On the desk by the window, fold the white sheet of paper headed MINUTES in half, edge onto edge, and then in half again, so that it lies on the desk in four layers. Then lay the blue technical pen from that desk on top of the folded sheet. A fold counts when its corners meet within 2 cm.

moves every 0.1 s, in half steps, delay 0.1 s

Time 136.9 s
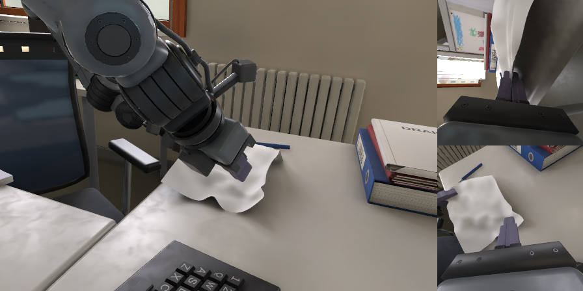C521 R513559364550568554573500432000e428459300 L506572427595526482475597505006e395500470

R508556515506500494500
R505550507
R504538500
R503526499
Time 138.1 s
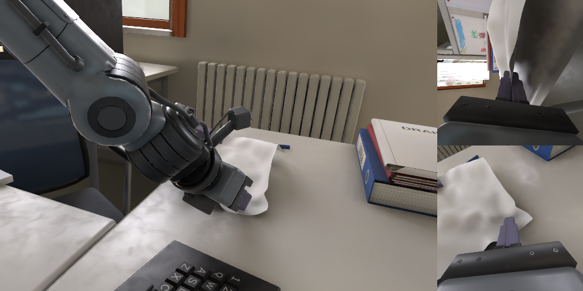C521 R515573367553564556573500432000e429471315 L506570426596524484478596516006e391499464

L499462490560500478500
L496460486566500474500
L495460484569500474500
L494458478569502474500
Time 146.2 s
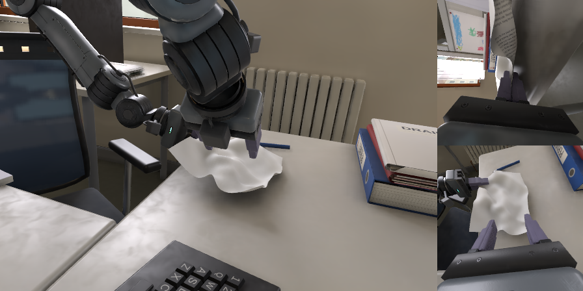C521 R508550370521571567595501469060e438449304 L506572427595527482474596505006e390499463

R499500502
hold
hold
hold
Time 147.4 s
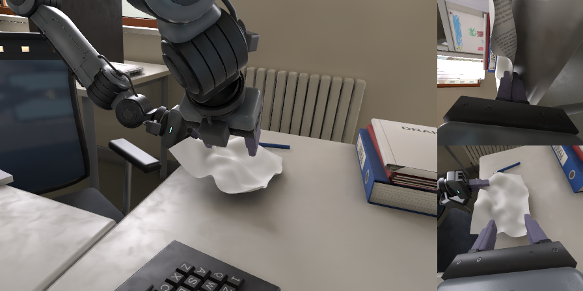C521 R508549373522570568595500469060e438449304 L506572427595527482474596505006e390499463

R504498564511502497479
R503500570511500497500
R508498573509500496491
R508502570506500497500
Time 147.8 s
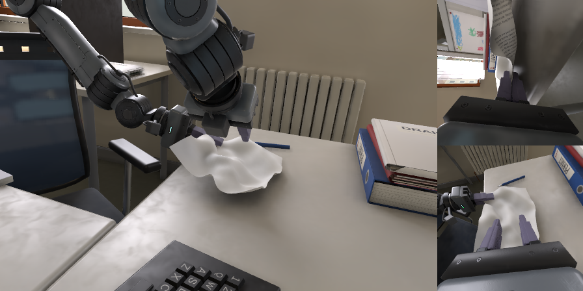C521 R509549387524564573595500469034e439454309 L506572427595527482474596505006e390499463

R506506569503500499497
R507522567502500501500
R506542565
R504558552
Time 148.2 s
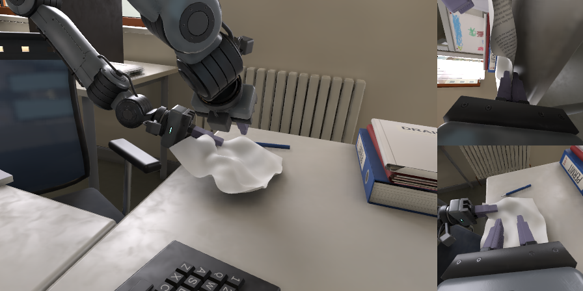C521 R511552402524562575595500469031e441458319 L506572427595527482474596505006e390499463

R504566534
R503568515
R501564503498500499503
R498552492
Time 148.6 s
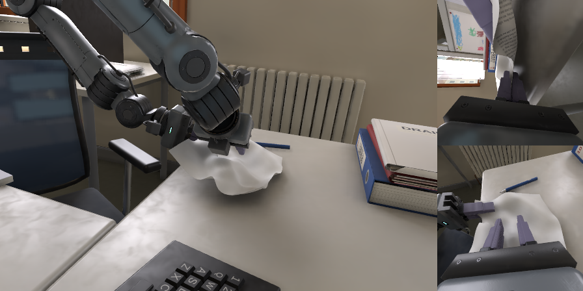C521 R512567408524562575595500469031e441468337 L506572427595527482474596505006e390499463

R496536486500502500509
R498520483
R498508483498500499521
R496506478
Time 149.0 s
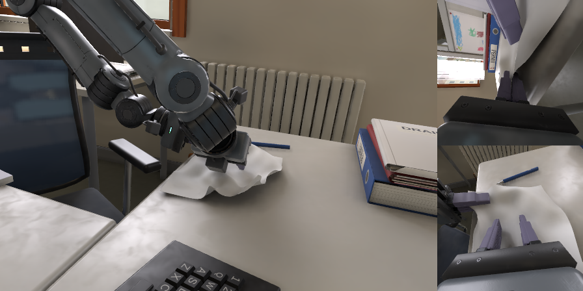C521 R511572407525561575595500469046e438473349 L506572427595527481474596505006e390499463

R494506474499500502514
R495506468
R493506467497500501513
R495506459
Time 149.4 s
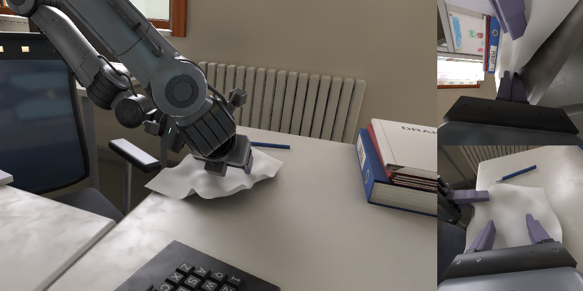C521 R511572403525560576595500469072e437473345 L506572426594527480474596505006e390499463

R494506460497500501511
R494506465
R492506468496500500505
R494506469
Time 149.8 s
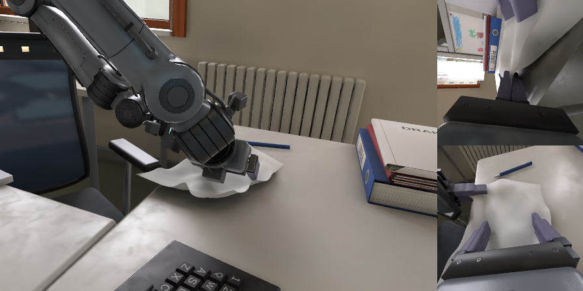C521 R510572397525560576595500468093e437473340 L506572426594527481474596505006e390499463

R495506475
R498506483
hold
hold
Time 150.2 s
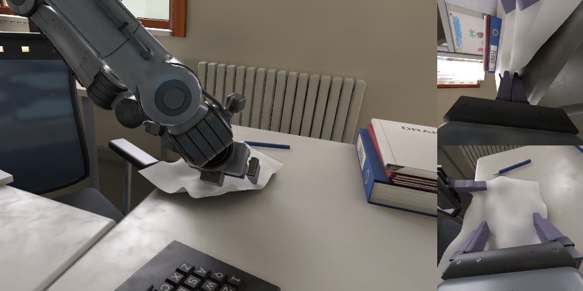C521 R510572394525560576595500468094e437472337 L506572426594527481474596505006e390499463

hold
R500498496
R501488498496498500490
R497470496497498501490 L503498506
R495456493500500500490 L505498507499496497500
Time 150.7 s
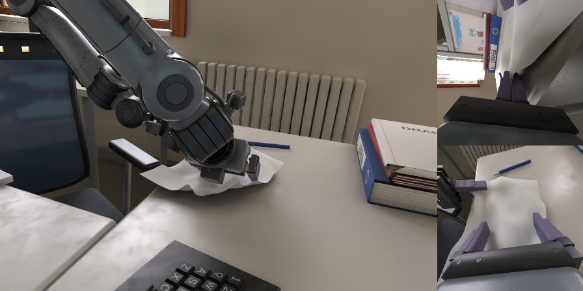C521 R510571394525562575595500469094e437471334 L506572427595527481474596505006e390500463

R493448487 L506498510499494497500
R491450486500500500481 L508498511500494500500
R493460492 L507498513500496500500
R495474497 L505498512500496500500
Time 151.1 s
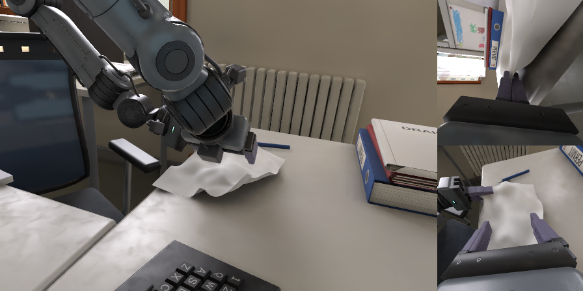C521 R508560391525562574595500468084e438463320 L508571429595526485475597504006e391499463

R496486498
hold
hold
hold
hold
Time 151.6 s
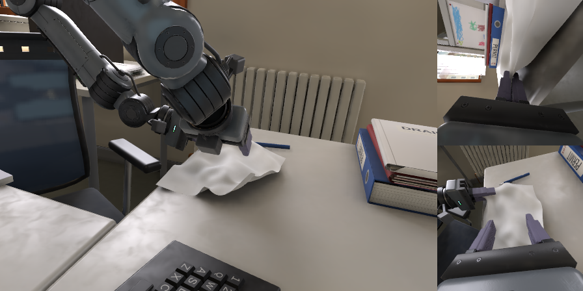C521 R507557391525562575595500468065e438461316 L508571430596526486475597504006e391499462

hold
R502506508500502500503
R506514515500504500505
R507522520500506500500
R509526521500506500507
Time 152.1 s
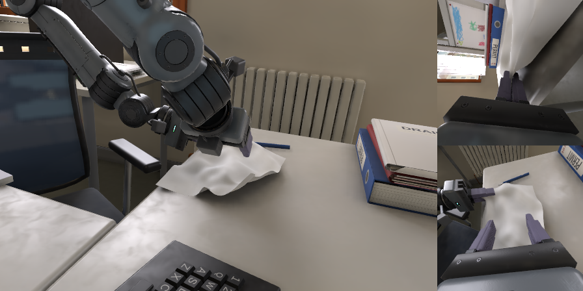C521 R508559392526562574594500467065e438462318 L508571430596526486475597504006e391499462

R510532519500504500500
R508538515500502500503
R504540509
R501538503
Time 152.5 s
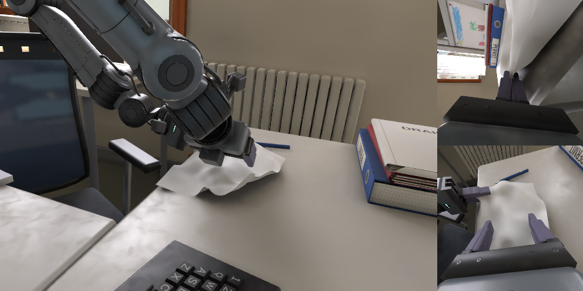C521 R510566397528562574593500464075e438467327 L508571430596526486475597504006e391499462

R500530500
R501522498498502499511
R499512493
R498506487500500500508
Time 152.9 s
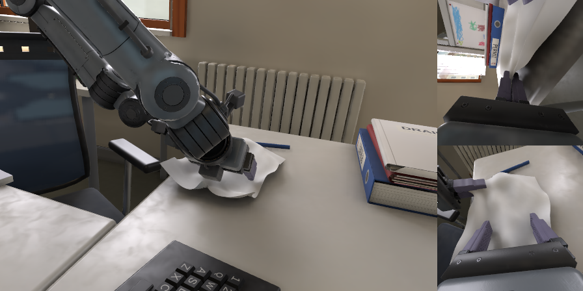C521 R510572397529562573593500464086e437472335 L508571430596526486475597504006e391499462

R497506485
R494506485
hold
L500500504501498498500
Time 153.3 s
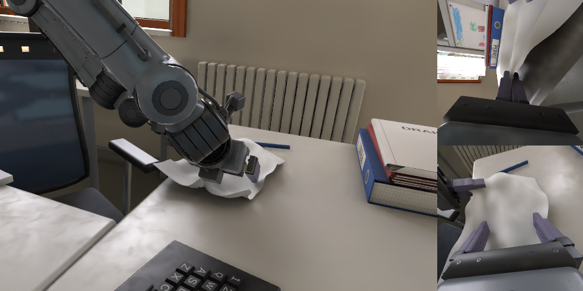C521 R510572396529561574593500464094e436472335 L508571430596526486475597504006e391499462

L500492504508498493500
L500480500517498486500
L497470496527500480500
L495462493535500473500
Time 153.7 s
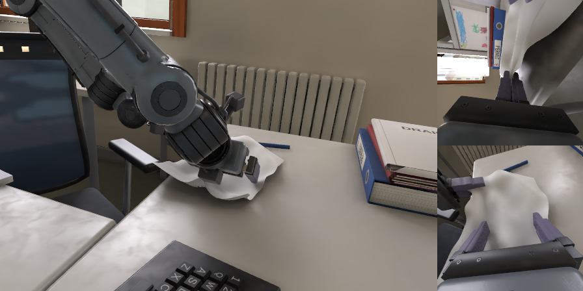C521 R510572396529560574593500464094e436472335 L508569429597522487479597510006e391499462

R496506491 L493456487541502470500
L493450483544504469500
L493450480544504469500
L492452477545504472500
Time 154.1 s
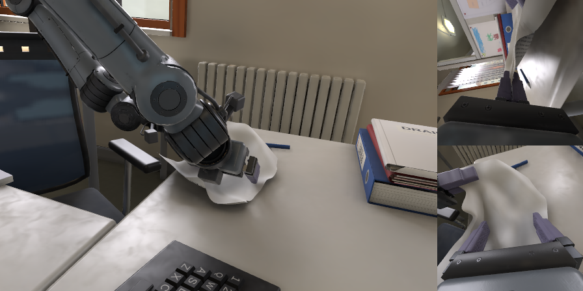C521 R510572395529560574593500464094e436472334 L507560426599505488499593538006e391499462

L492454473546504473500
L491456470547506476500e513502518
L490458467547506476500
L489462467549504476500
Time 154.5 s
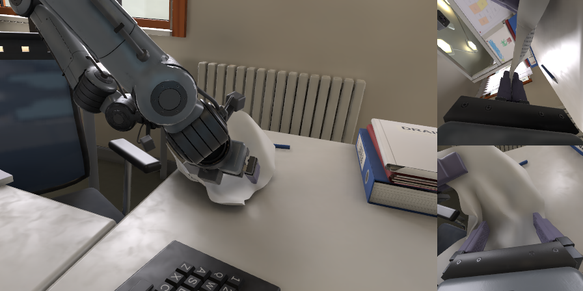C521 R510572395529560574593501464094e436472334 L504551420598492483517573567006e392500464

L487466461548502478500
L489468458550502479500
L488474455549500481500
L485482456549500481500
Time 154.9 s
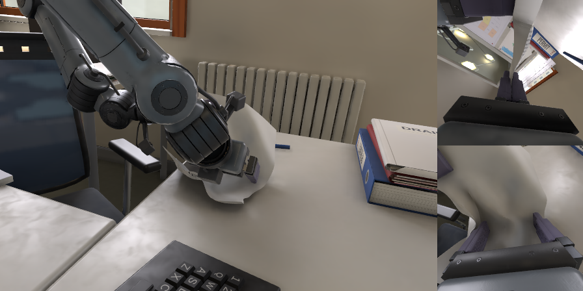C521 R510572395528560575593501464094e436472335 L502545411596485476528540587006e394500467

L485488456546500482500
L488490459543500484500
L489494465533500489500
L493496476524502490500
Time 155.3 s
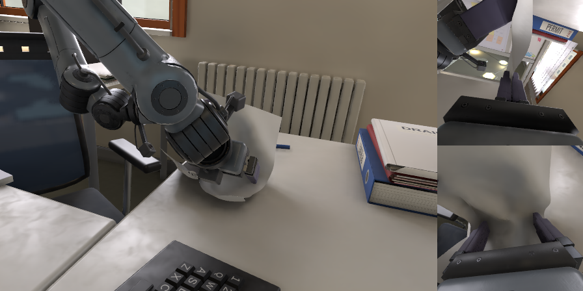C521 R510572395528560575593501464094e436472334 L499542402594483470531504595006e397500466

L496496486512502495500
hold
hold
hold
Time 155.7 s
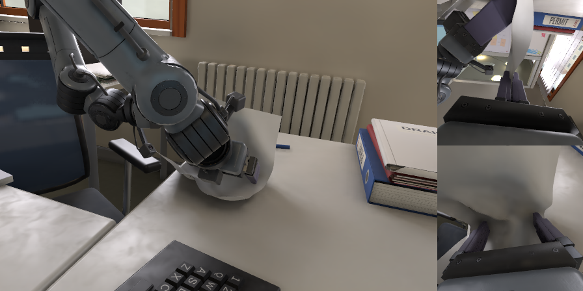C521 R510572394528560575593501464094e436472334 L498542399593483468531492595006e398500465

hold
hold
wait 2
L498496499501500498500
R497504496
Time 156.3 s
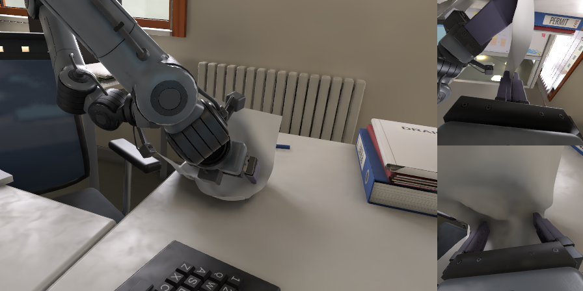C521 R510572394528560575593501464094e436472334 L498542399593483468531492595006e398500465

R494496490
R494486478
R491476466 L500502500
R491470459498500499497
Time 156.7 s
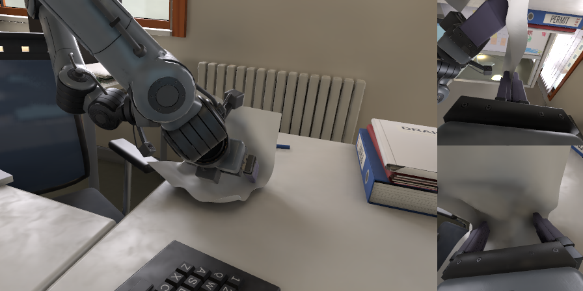C521 R509570392528561574593500464094e436470329 L498541398593482468531492595006e398500465

R490468451498502499500
R488470450500502500494
R489474449500504500500
R491476450500504500495
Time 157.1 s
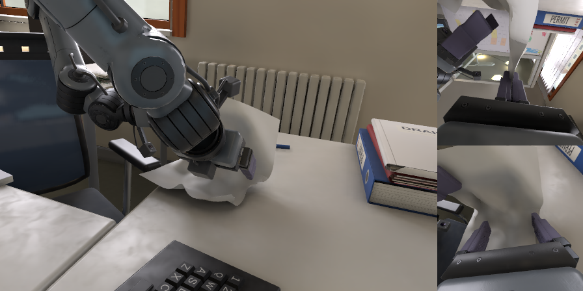C521 R506564382529562573593500463088e435464315 L498542398593482468531491595006e398500465

R492478452
R491482459502500501497
R492486468
R494492481500500500500
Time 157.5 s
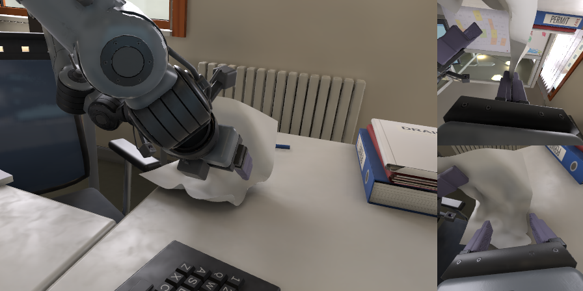C521 R504559372531562572592500461080e431459305 L498542398593482468531491595006e398500465

R499498493
R500500500
hold
hold
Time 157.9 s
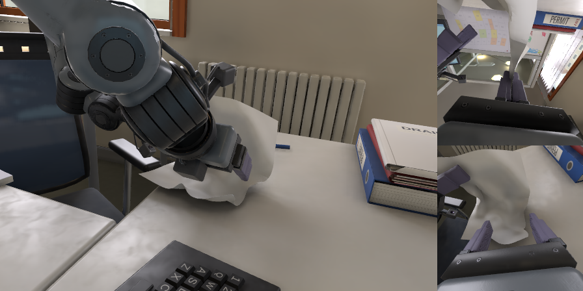C521 R504558369531562572592500461080e430458303 L498542398593482468531491595006e398500465

hold
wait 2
R494506503497506501497
R487510507495512502500
R481518510495516502500
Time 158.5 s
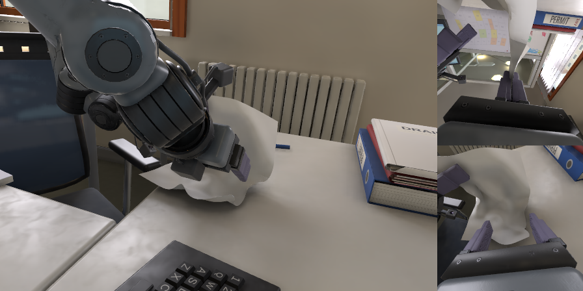C521 R503559370533563570591500458080e430458302 L498542398593482468531491595006e398500465

R483526511495516502500
R485534510496514503500
R491540509499510502500
R495542504500506500500
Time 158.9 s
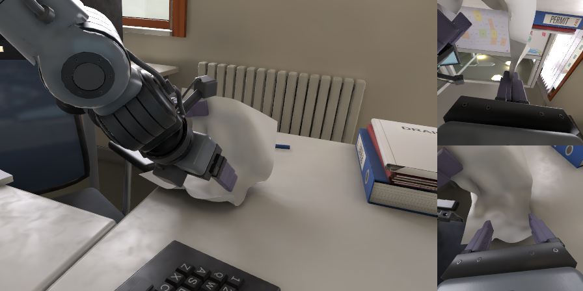C521 R499565372539566564586500448077e427462302 L498542398593482468531491595006e398500465

R499538502
R500528500
R501518498
R504510500500498500500
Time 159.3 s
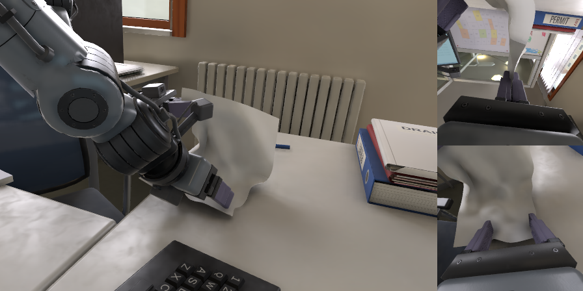C521 R499573372540566564585500447077e426467307 L498542398593482468531491595006e398500465

R509506500500494500503
R516506504497488501503
R523506508497484501500
R528506511497482501500
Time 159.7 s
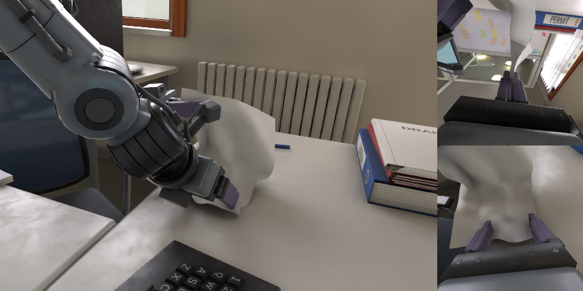C521 R502573373536565566588500453077e428467310 L498542398593482468531491595006e398500465

R527506510499484502500
R519506508500488500500
R512506504498490499500
R505506503
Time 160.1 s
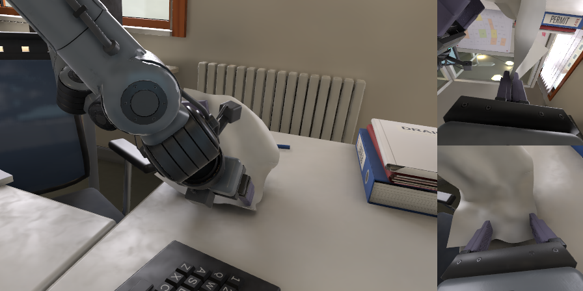C521 R507573375529565570593500463080e434468320 L498542398593482468531491595006e398500465

R502506501
hold
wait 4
L498500499
L497502494511504497500
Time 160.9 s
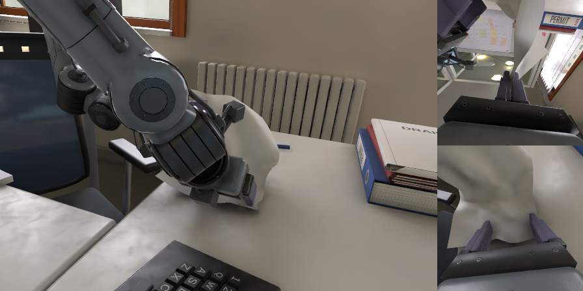C521 R508573375527565571593500464080e435468322 L498542398593482468531491595006e398500465

L494506485526510494500
L493510480539514491500
L489512474549516490500
L489516469556516489500
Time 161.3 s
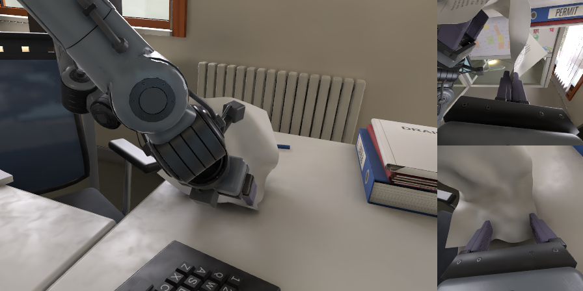C521 R508573375527565571593500464080e435468322 L496543395589486457537469588006e401500470

L488522468561516488500
L488526468561514488500
L488530471560512489500e538494523
L487534473559508491500e535496512
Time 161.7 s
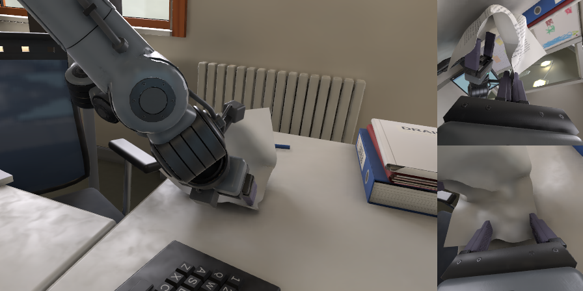C521 R508573375528565571593500464080e435468322 L494548387583501444541431560006e408499478

L492538477559506491500e525496500
L491540479555504491500e517498486
L492540485549502493500
L494534490538500493500
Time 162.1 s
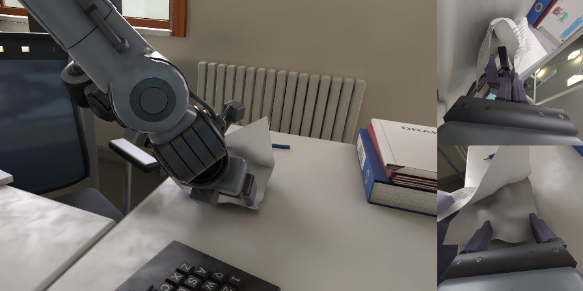C521 R508573375528565571593500464080e435468322 L492556382581519445537410524006e414499478

L497526496527500496500
L498514499514500499500
hold
hold
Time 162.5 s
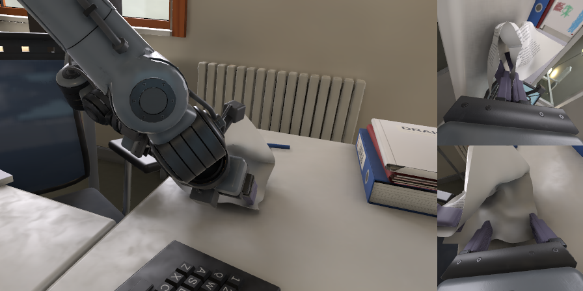C521 R508573375528565571593500464080e435468322 L491560381582525448534406508006e415499474

hold
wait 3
L499506497507500499500
L498510495515500497500
L496516491520500497500
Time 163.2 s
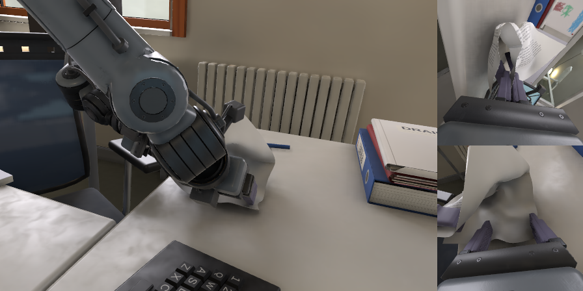C521 R508573375528565571593500464080e435468322 L491561381582526449534406506006e415499474

L493522492523500499500
L495528493525500500500
L496532495523500499500
L496530495515500501500
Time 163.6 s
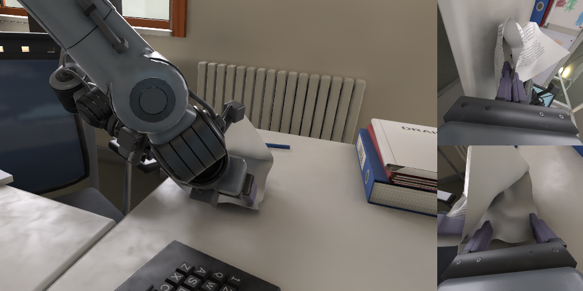C521 R508573375528565571593500464080e435468322 L490565379582533454532406490006e415498469

L492534498509500505500
R496506500499500502500 L492538498506502506500
R496504500 L496526498
R495494497 L501512498
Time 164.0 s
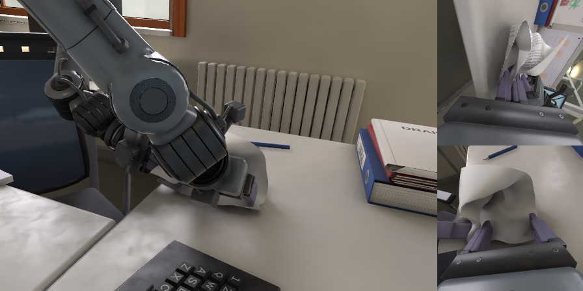C521 R508573375528565571593500464080e435468322 L489571379582536456532407483007e414498464

R493482487499500502490 L498506499
R496470470500500500490
R496462457500500500480
R495458450496504503500
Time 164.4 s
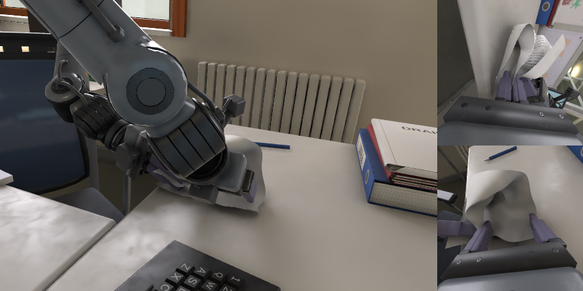C521 R508569372528566570593499464080e435465316 L489572378582536456532407483006e414498463

R497456451494512503478
R500454459490522506500
R499452468485528508483
R502448480484530509500
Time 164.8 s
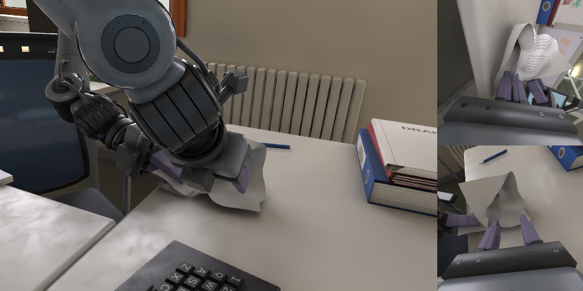C521 R507560361532570564589500455044e432456302 L489572378582536456532407483006e414498463

R505448491483532514487
R506452501483530516500
R507456504483528516493
R504464505486524513500
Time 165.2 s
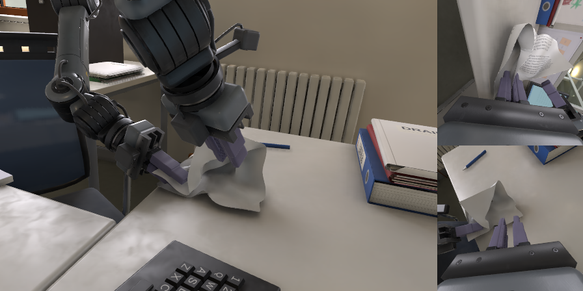C521 R508548359538580546576500435017e431446294 L489572378582536456532407483006e414498463

R502474505488518509500
R500486504
hold
R498502499499500502500
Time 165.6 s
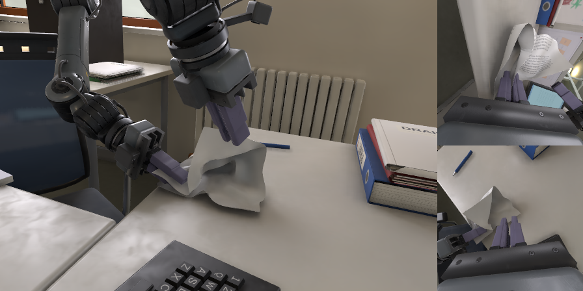C521 R509542360538586533567499426009e433442295 L489572378582536456532407483006e414498463

hold
hold
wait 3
R499502502
hold
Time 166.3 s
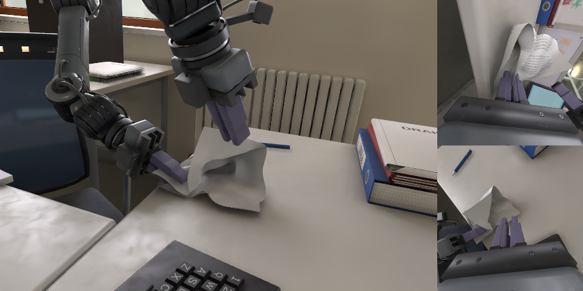C521 R509542360537587533567499426009e434442295 L489572378582536456532407483006e414498463

hold
hold
R499492511500508500507
R498484524500516500518
R498478538498524499500
